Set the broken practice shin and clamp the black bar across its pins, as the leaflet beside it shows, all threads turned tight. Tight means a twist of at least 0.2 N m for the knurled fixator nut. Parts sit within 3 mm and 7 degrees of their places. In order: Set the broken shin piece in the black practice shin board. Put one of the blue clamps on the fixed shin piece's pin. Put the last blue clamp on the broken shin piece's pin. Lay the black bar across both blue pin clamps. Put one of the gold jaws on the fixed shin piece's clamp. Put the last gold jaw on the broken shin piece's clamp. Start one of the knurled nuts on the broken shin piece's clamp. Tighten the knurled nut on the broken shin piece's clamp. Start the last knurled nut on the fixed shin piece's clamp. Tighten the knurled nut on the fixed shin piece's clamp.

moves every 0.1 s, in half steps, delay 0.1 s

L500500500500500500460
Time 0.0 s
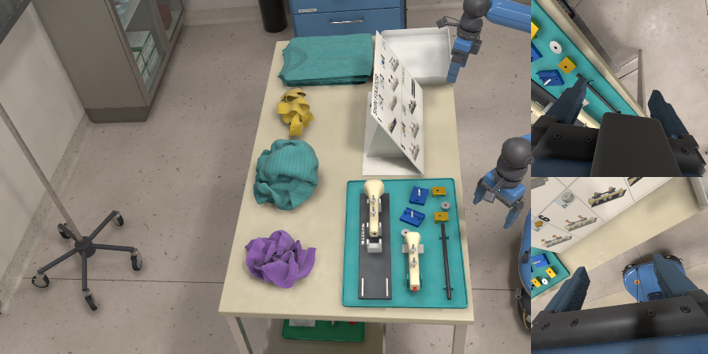C546 R597824651478597494548516586094e684796661 L595846525484599503556512418094e674805560

L497498502502498499460
L494498505504492499460
L487496510509484498500
L481494515512478496500
L476492519513472494465
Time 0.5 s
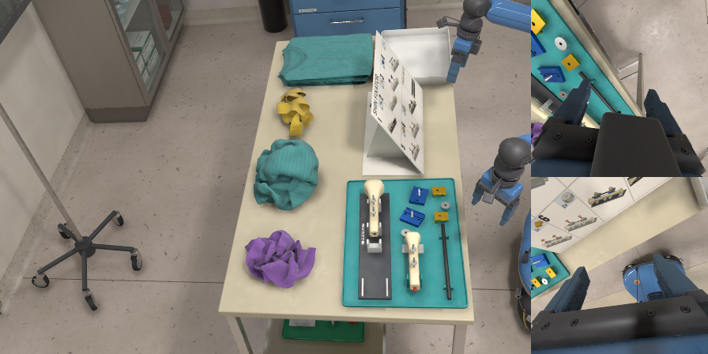C546 R597824651478597494548516586094e684796661 L593845527485599506563514424074e672805560

L472492520516470495500
L473492521515470493500
L473492521515470493500
L475492520515470493500
L475492520514470492500
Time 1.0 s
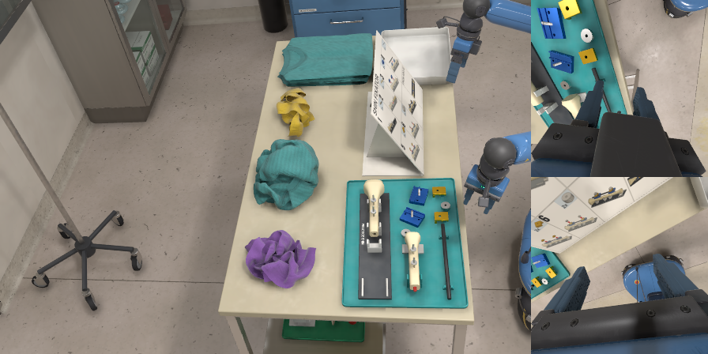C546 R597824651478597494548516586094e684796661 L585843532488598516583519448046e664803556

L472490520515470490500
L473492521515470490500
L474492518514470489500
L474492518513472490500
L480492516511478491500
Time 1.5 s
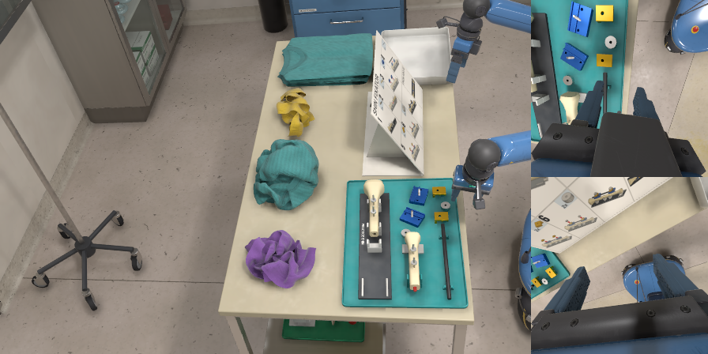C546 R597824651478597494548516586094e684796661 L578841538491596526596515476046e656801554

L486494511508484494500
hold
L498498501503498500500
hold
hold
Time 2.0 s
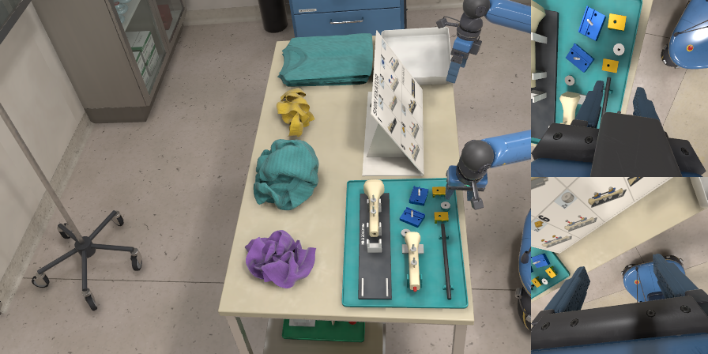C546 R597824651478597494548516586094e684796661 L575840540492595531598513487046e653799553

hold
B502504500
B507513500
B514526500
B520538501
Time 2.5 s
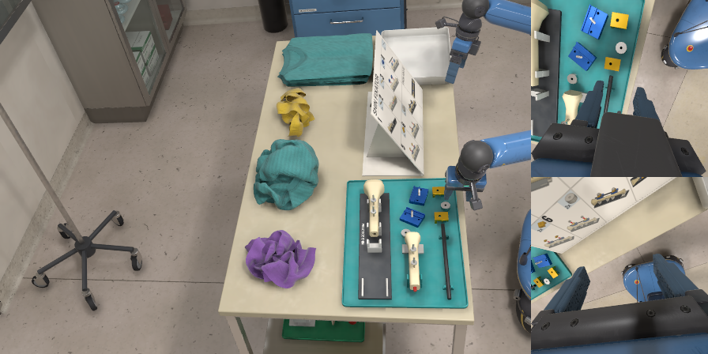C546 R595824650478597494548516586094e682796660 L573839538491595530598513487046e651799551

B525547501
B527551501
B527552501
B525548500
B522541500
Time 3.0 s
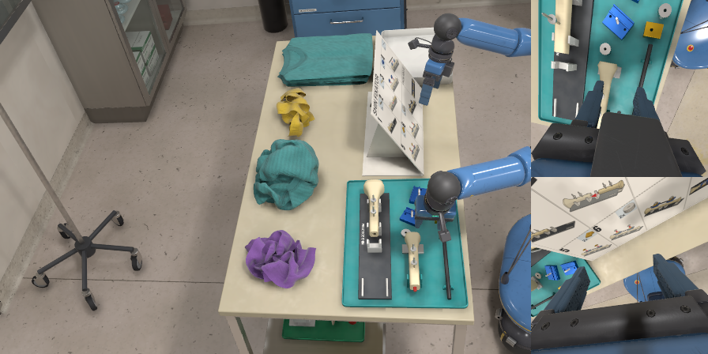C546 R570825628479598495548515586094e660796641 L549841516492595531598513487046e629799532

L509492508498500501500 B517531500
R508496507 B511520500
hold
hold
L507494505
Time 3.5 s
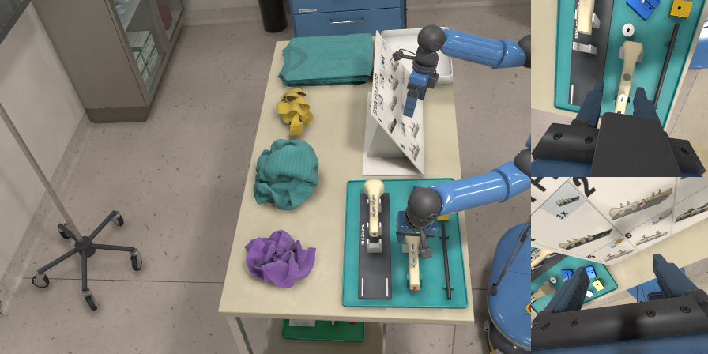C546 R559825619479598495548515586094e647796630 L538841508492595531598513487046e616799522

hold
hold
hold
hold
hold
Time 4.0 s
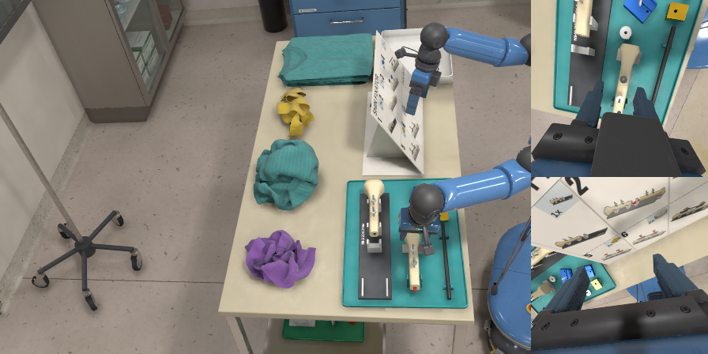C546 R561824620478597494548516586094e648796631 L539840509491595530598513487046e617799522

hold
hold
L505510503502500496500
L505526503504500489500
L504546505506500482500
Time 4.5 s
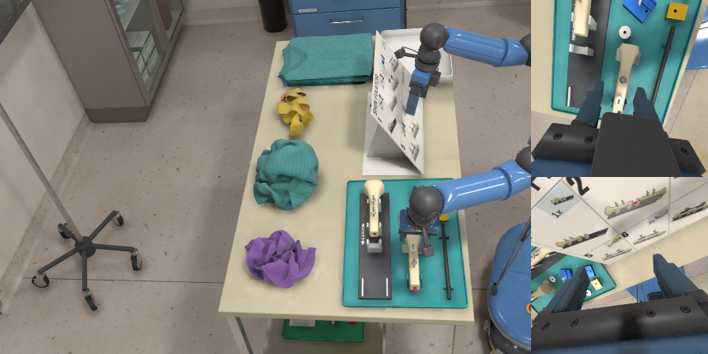C546 R561824620478597494548516586094e647796631 L540842509494595531599511487046e616799522

L504564505508502481500
L504574505506502488500
L504574502501500494500
L503564500
L503552500
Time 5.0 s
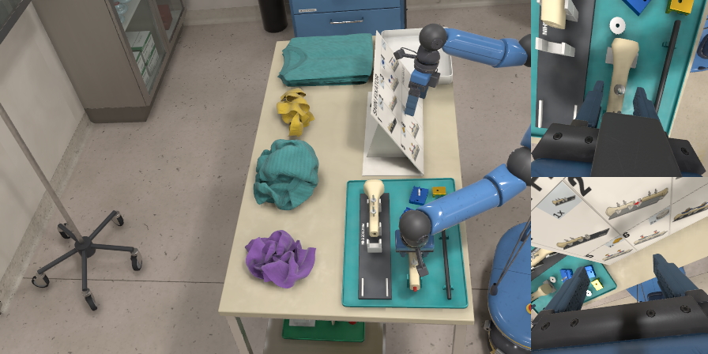C546 R560824620478597494548516586094e647796631 L540860510505593535599499487046e611797520

L501534502
L500518500
L499506498
hold
hold
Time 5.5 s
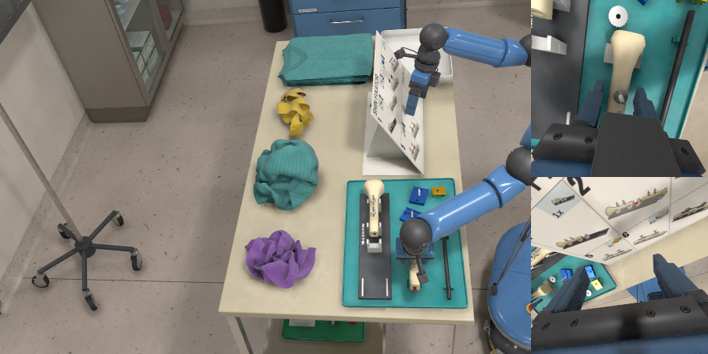C546 R560824620478597494548516586094e647796631 L540867510505594535599500487046e610796520

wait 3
L500500500500500500460
L500500500500500500460
L500500500500500500460
hold
L500498500500500500463
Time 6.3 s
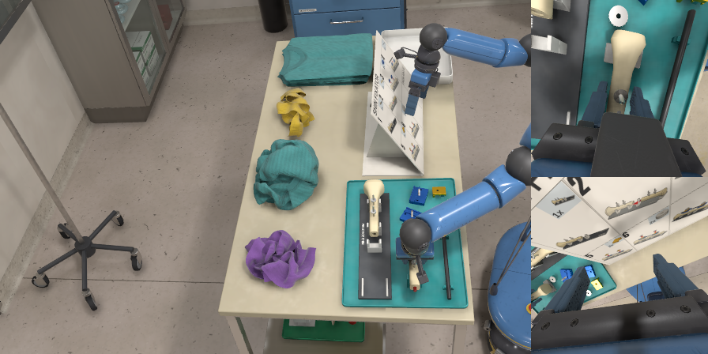C546 R560824620478597494548516586094e647796631 L540867510505594535599500487029e610796520

hold
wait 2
L501494502
L503488500
L502476499
L502460499
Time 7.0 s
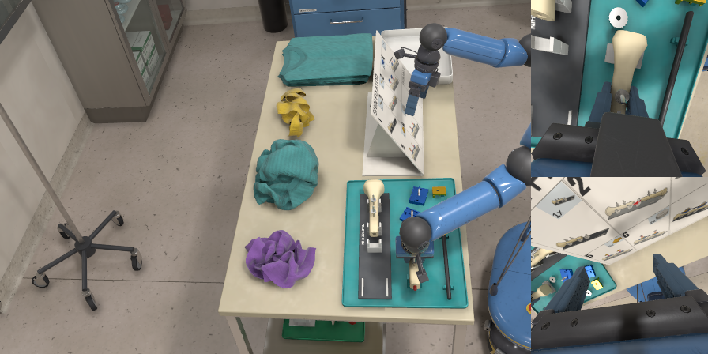C546 R560824620478597494548516586094e647796631 L540865510505594535599500486025e610797520

L500454500
L501462502
L501476502
L500488500
hold
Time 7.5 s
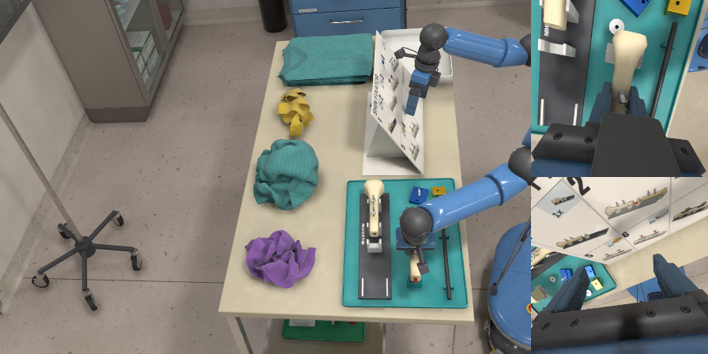C546 R561824620478597494548516586094e647796631 L541857510505594535599500487025e612797520

hold
hold
L500496500501494502500
L497494500501486502500
L496490501500476500500
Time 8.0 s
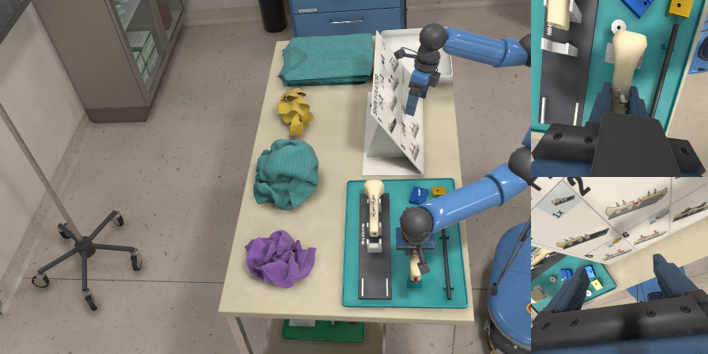C546 R560824620478597494548516586094e647796631 L540856510503593535600500490025e612797520

L496488501500468500500
L493488501500464500500
L490488500500462500500
L489488499502462499500
L487490500502464499500
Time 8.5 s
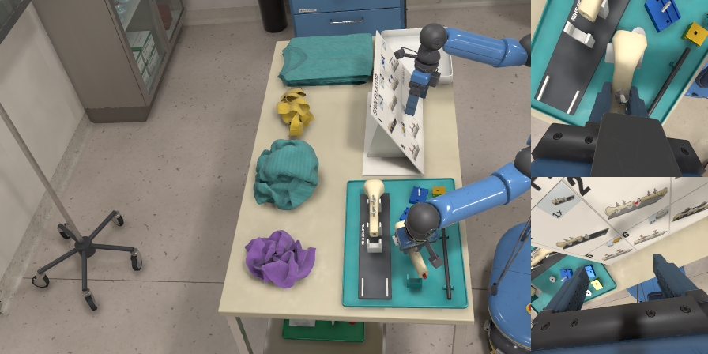C546 R560824620478597494548516586094e647796631 L538853510492594535598500522025e616799521

L486490498500464500500
L486492498498462501500
L486492498500462500500
L486492501500462500500
L484494500500464500500
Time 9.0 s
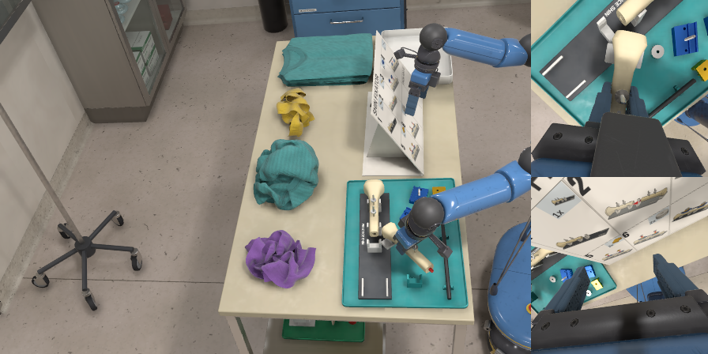C546 R560824620478597494548516586094e647796631 L534851510481594530583500555025e619800523

L486496498501464502500
L485496497501462502500
L486496498500462500500
L486496498500464500500
L485496497500462500500
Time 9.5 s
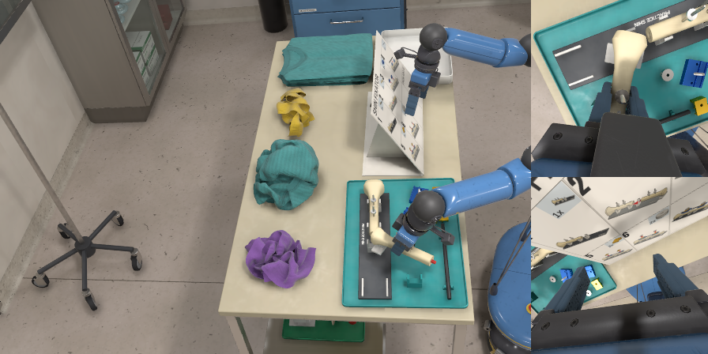C546 R560824620478597494548516586094e647796631 L530850510471593521559500581025e621801525

L485496497500462500500
L486498498500464500500
L486498498498464501500
L486498498498462501500
L486498498500462500500
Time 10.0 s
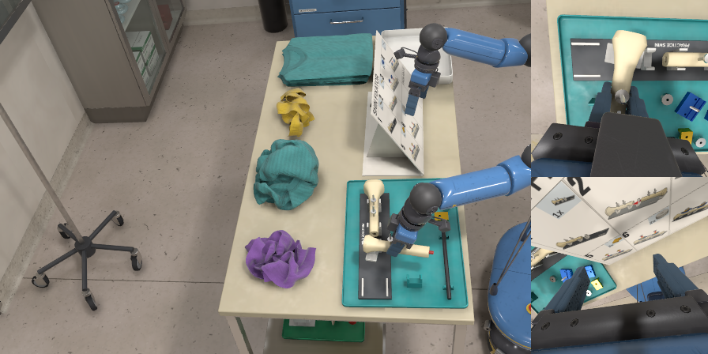C546 R560824620478597494548516586094e647796631 L525850509466593509526500596025e622802527

L486500496500462500500
L488500497500462500500
L488500497501462502500
L488500497501464502500
L488500497500464500500
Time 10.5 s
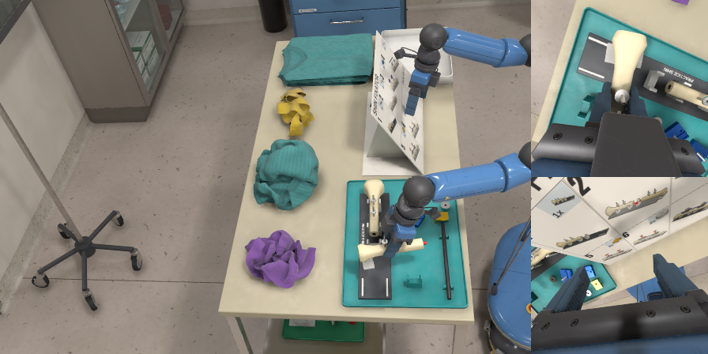C546 R560824620478597494548516586094e647796631 L521851508464593497490500599025e620801528

L488498497500462500500
L488500497500462500500
L489502499500462500500
L489502499500464500500
L490502497500464500500
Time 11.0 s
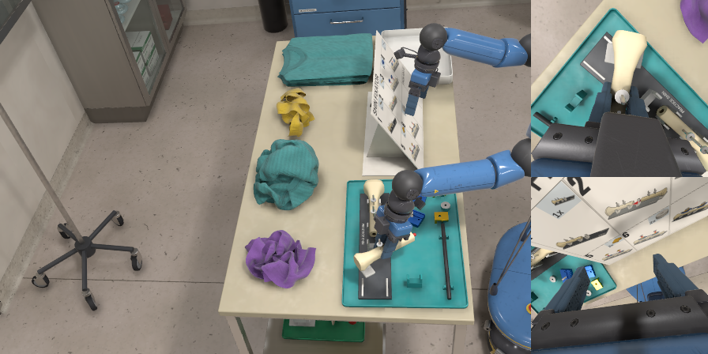C546 R560824620478597494548516586094e647796631 L518851507468594484455500589025e616800529

L490502497500462500500
L490500497498462501500
L490502497498462501500
L492504499500462500500
L492506499500464500500
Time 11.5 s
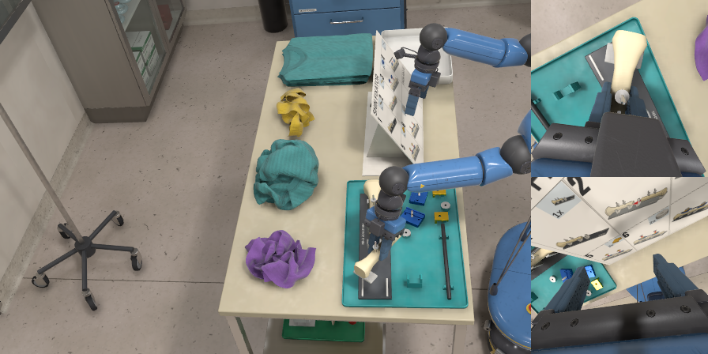C546 R560824620478597494548516586094e647796631 L515853506476593473426500568025e610797531

L492506499501464502500
L492506499500462500500
L494506499500462500500
L496506498500464500500
L499508498500464500500
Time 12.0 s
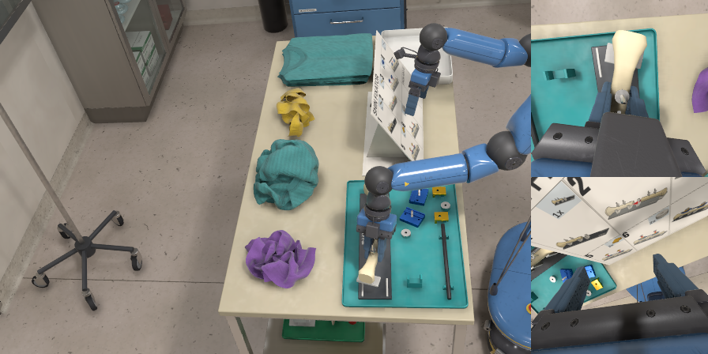C546 R560824620478597494548516586094e647796631 L513855506487593467407500537025e601793531

L498508501500466500500
L498506501500474500500
L500504500500482500500
hold
L500498500
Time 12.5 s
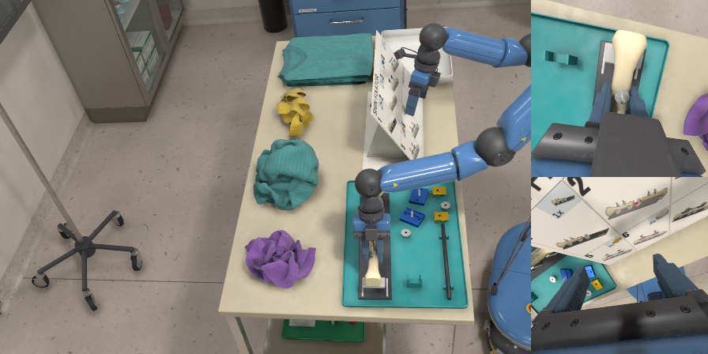C546 R560824620478597494548516586094e647796631 L512857506496593465401500513025e594789532

hold
hold
L500504500500498500500
L502512499
L502520499
L502528499501500502500
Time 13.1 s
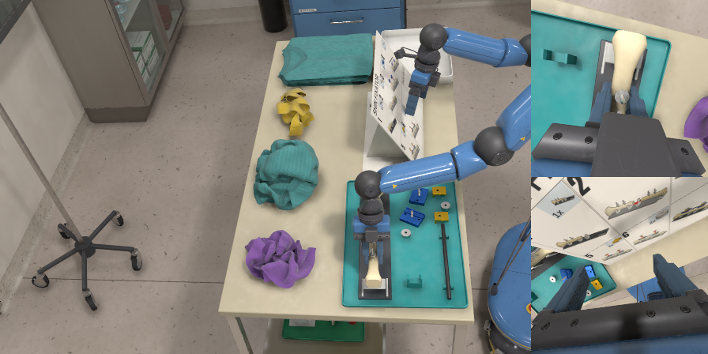C546 R560824620478597494548516586094e647796631 L512859506496594465401500512025e593788531

L502526499
L503520500
L501512502
L500506500
hold
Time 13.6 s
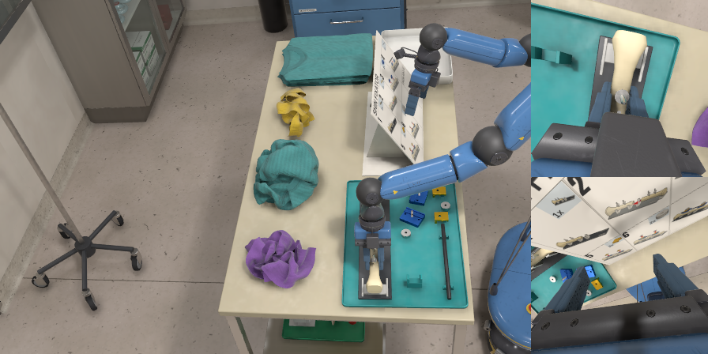C546 R560824620478597494548516586094e647796631 L513865506495594465401500512025e592787531

L500500500
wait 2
L500500503
L502500506500498500500
L502500512
L501500514
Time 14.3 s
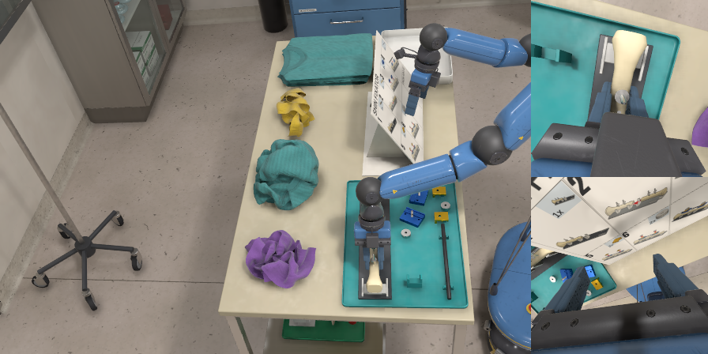C546 R560824620478597494548516586094e647796631 L513865506496594465401500512025e592787531

L502500516
L503500513
L502500509
L502500506
L501500504
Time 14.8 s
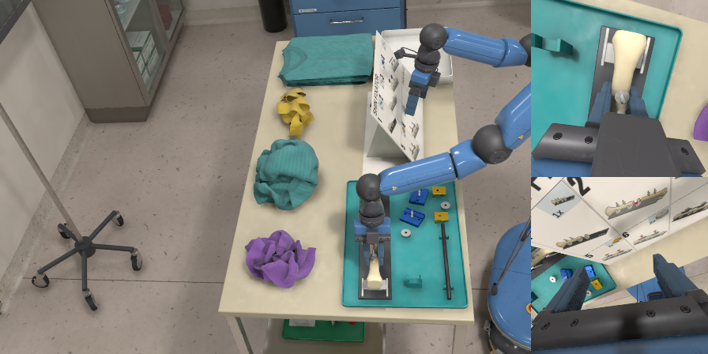C546 R560824620478597494548516586094e647796631 L513865509496594465401500512025e592787533

hold
hold
L501500504500500500540
L501500504500500500540
L501500504500500500540
L501500504500500500540
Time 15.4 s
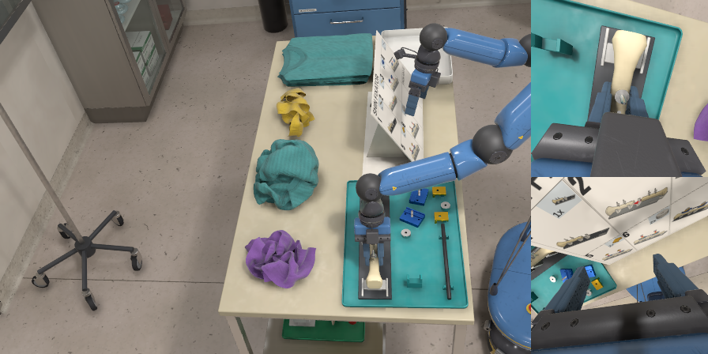C546 R560824620478597494548516586094e647796631 L513865510496594465401500512032e592787533

L500500500500500500540
hold
hold
hold
L500496500
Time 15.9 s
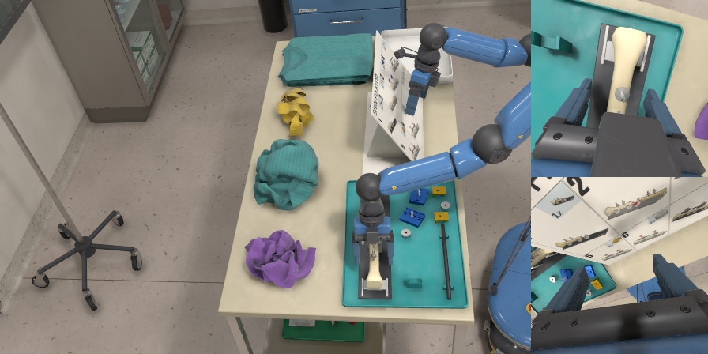C546 R560824620478597494548516586094e647796631 L513865510496594465401500512079e592787533

L501488502
L502476503500502500500
L505460506498510501500
L507448509497520500500
L512452516496530501500
